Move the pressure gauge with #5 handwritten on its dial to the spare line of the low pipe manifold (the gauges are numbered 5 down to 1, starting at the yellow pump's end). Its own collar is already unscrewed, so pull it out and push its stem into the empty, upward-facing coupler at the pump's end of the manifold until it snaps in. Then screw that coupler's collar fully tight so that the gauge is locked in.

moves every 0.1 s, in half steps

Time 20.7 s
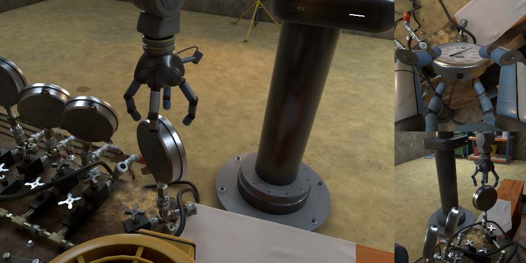C537 R484590388499600498489498401092t500446647i553500647m500554647r446500647e524458428

R593464576483484507500t500503500i497500500m500497500r503500500
R588514581476476511500t500508500i492500500m500492500r508500500
R568550576469470515500t500512500i488500500m500488500r512500500
R537578562466468517500t500512500i488500500m500488500r512500500
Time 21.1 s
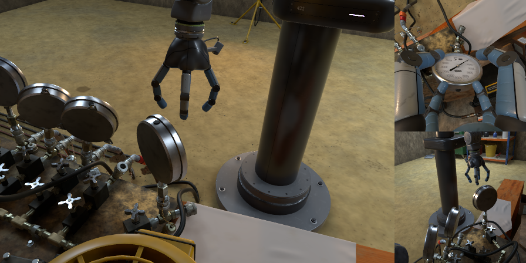C537 R495592399494599485501485401075t500455647i546500647m500546647r454500647e526447437

R513594548462466519500t500503499i496500499m500496499r504500499
R497602539462466519500t500513496i481500495m500481495r519500495
R489606534461464520500t500503500i496500500m500496500r504500500
R486606533461464520500t500508499i489500498m500489498r511500498
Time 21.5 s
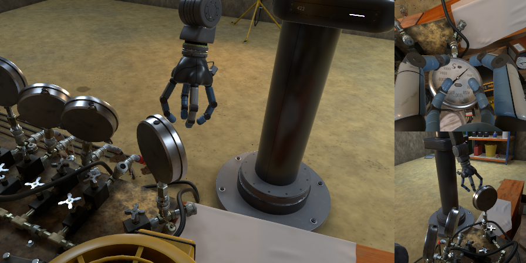C537 R495607404489593465522468408054t500464645i534500645m500534645r466500645e513459450

R485606531461464520500t500517495i478500492m500478492r522500492
R485606531461466520500t500498501i504500501m500504501r497500501
R485604531462466519500m500509503
R487590526468472516500
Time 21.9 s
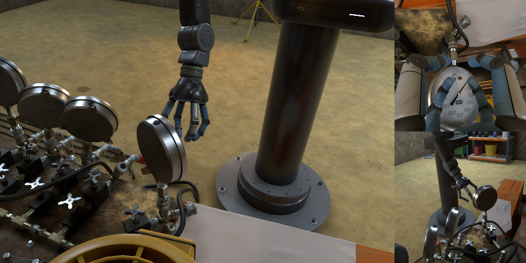C537 R493621408489584448539455420048t500467645i530500645m500530645r470500644e502482473

R489574518473476513500
R489560513479482512500e535636639
R486558512484486512500e518590556
R481558504484486512500e494552457
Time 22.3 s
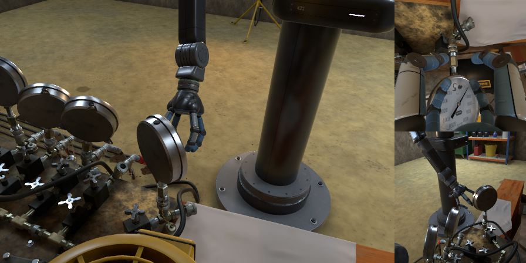C537 R491632410490575435551448432060t500462647i538500646m500538647r463500646e505503494

R470576483479480512500e484556390
R461594460475474512500
R455606445473474513500
R457604440475476512500
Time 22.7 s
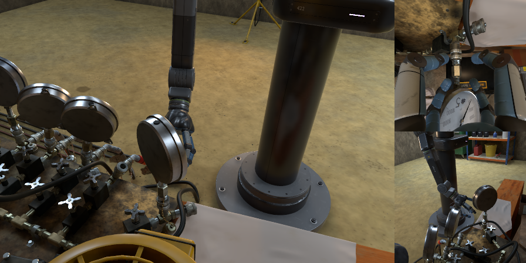C537 R485646405493566425562444445060t500462647i538500646m500538647r463500646e504514478

R462590446480480509500
R470572455484484509500
R480546472
R489524485
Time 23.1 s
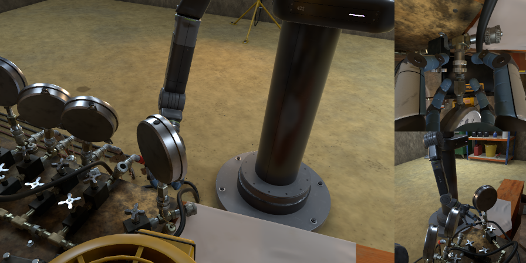C537 R481656398498559419569443456060t500462647i538500646m500538647r463500646e510533466

R494510494
hold
R499502498500500500500
hold
hold
